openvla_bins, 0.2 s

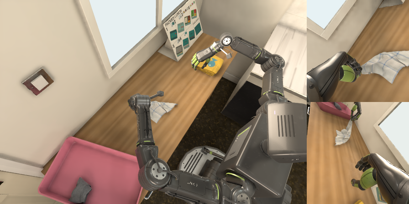R 294 -222 1077, -8 51 86, -97 16 -19, 37, tips 15 21 125, 21 73 126, 4 73 126, -12 73 121, -28 75 109. L -70 31 940, 7 56 82, 46 71 -53, 0, tips 14 -45 122, 21 -54 125, 4 -52 124, -12 -48 122, -28 -50 109. Base. Camera 980, -1 -49 -87

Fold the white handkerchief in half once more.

128 128 128 128 128 128 99 128 128 128 128 128 128 128 128 128 128 128 128 128 128 128 112 138 143 123 131 126 0 128 124 126 128 130 127 129 129 128 128 128 128 128 128 128 128 128 128
